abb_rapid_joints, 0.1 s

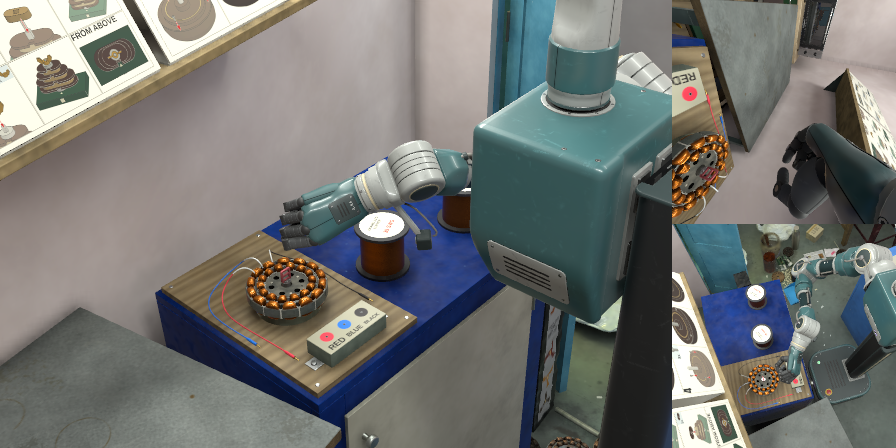R joints 32 33 -60 130 13 -53 -35, 472 71 189, 86 7 -50, -8 100 1, 0, tips 18 36 106, 18 59 108, 6 43 74, -10 40 66, -22 40 60. Torso joints 854. Base. Camera -381 820 969, 59 -58 -56, -73 -68 -5
MoveAbsJ [32.5,32.8,-59.7,129.5,13.1,-52.8,-35.2], vmax, fine, tool0;
g_MoveTo 0.2;
Set_thumb [17.7,35.8,105.9];
Set_index [18.2,58.7,107.7];
Set_middle [6.1,43.3,74.5];
Set_ring [-9.7,40.1,66.2];
Set_little [-21.7,39.5,59.8];
Set_torso [854.0];
Set_base [0.0,0.0,0.0];

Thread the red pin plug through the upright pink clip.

MoveAbsJ [34.2,29.0,-60.2,124.5,22.8,-56.2,-32.3], vmax, fine, tool0;
g_MoveTo 0.7;
Set_thumb [17.2,35.0,106.7];
Set_index [18.2,58.0,107.9];
Set_ring [-9.8,40.2,66.8];
Set_little [-21.5,39.5,59.8];
Set_base [0.0,0.1,0.0];
